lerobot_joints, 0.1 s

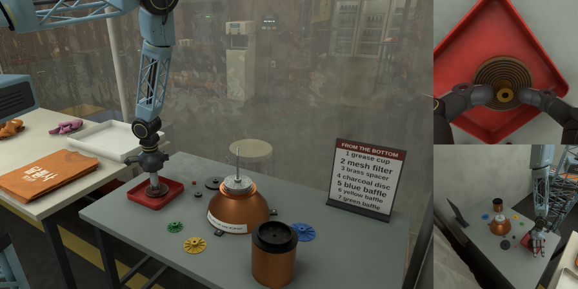R joints 42 77 20 109 -119 16 56, 561 -187 30, 10 5 -99, 89 44 11, 32, tips 0 -29 158, 30 125 157, 0 26 160, -30 123 159. Torso joints 790. Camera -402 -689 693, 88 22 -42, 22 -97 -3
{"j1.pos": 42.2, "j2.pos": 77.2, "j3.pos": 20.2, "j4.pos": 108.7, "j5.pos": -119.1, "j6.pos": 16.2, "j7.pos": 55.6, "grip.pos": 21, "thumb_x.pos": 0.0, "thumb_y.pos": -28.7, "thumb_z.pos": 158.0, "index_x.pos": 30.3, "index_y.pos": 124.8, "index_z.pos": 156.9, "middle_x.pos": 0.0, "middle_y.pos": 26.4, "middle_z.pos": 160.1, "ring_x.pos": -30.3, "ring_y.pos": 122.5, "ring_z.pos": 159.0, "t1.pos": 789.8}

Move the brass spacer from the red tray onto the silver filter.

{"j1.pos": 42.3, "j2.pos": 77.2, "j3.pos": 20.2, "j4.pos": 108.7, "j5.pos": -119.2, "j6.pos": 16.3, "j7.pos": 55.7, "grip.pos": 16, "thumb_x.pos": 0.0, "thumb_y.pos": -25.7, "thumb_z.pos": 157.9, "index_x.pos": 30.3, "index_y.pos": 124.2, "index_z.pos": 156.7, "middle_x.pos": 0.0, "middle_y.pos": 21.7, "middle_z.pos": 160.1, "ring_x.pos": -30.3, "ring_y.pos": 125.3, "ring_z.pos": 156.3, "t1.pos": 789.6}
